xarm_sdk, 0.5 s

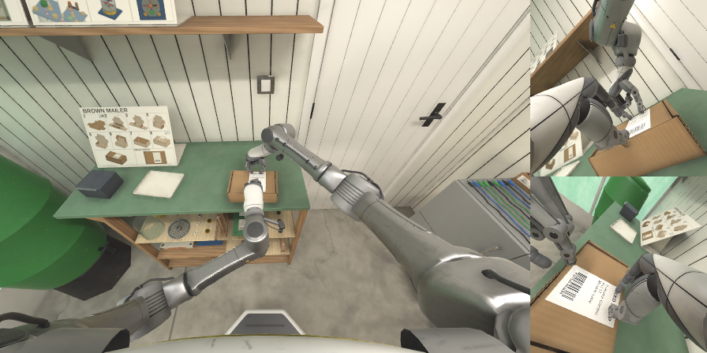R 709 41 87, 0 1 -100, 11 99 1, 14, tips 15 29 134, 17 72 135, 7 47 80, -11 44 71. L 591 37 111, 74 8 -67, -66 -10 -74, 17, tips 15 -26 133, 16 -71 135, 7 -48 75, -11 -44 69. Base. Head 0 48. Camera 130 -1 696, 67 0 -74, 0 -100 0
right.set_servo_cartesian([709.4, 41.4, 87.1, 179.6, 0.2, 173.6])
right.set_gripper_position(113)
right.move_thumb(15.1, 29.4, 133.6)
right.move_index(16.5, 71.8, 134.8)
right.move_middle(7.0, 47.0, 80.0)
right.move_ring(-10.8, 43.6, 71.2)
left.set_servo_cartesian([590.6, 36.9, 111.0, -132.0, -1.0, -82.8])
left.set_gripper_position(138)
left.move_thumb(14.7, -26.4, 133.5)
left.move_index(16.4, -70.8, 135.2)
left.move_middle(6.8, -48.0, 75.4)
left.move_ring(-10.7, -43.8, 68.6)
base.move(0.0, 0.0, 0.0)
head.move(0.0, 47.9)

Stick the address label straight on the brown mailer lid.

right.set_servo_cartesian([710.2, 40.9, 77.9, 180.0, 0.1, 173.4])
right.set_gripper_position(192)
right.move_thumb(14.1, 23.7, 134.7)
right.move_index(14.3, 80.6, 136.3)
right.move_middle(6.9, 46.9, 80.4)
right.move_ring(-10.8, 43.6, 71.6)
left.set_servo_cartesian([581.8, 98.7, 118.2, -146.1, -9.4, -91.4])
left.set_gripper_position(106)
left.move_thumb(15.2, -29.6, 134.0)
left.move_index(16.1, -71.1, 135.2)
left.move_middle(6.8, -47.8, 79.1)
left.move_ring(-10.7, -43.1, 70.9)
base.move(0.2, -0.2, 0.0)
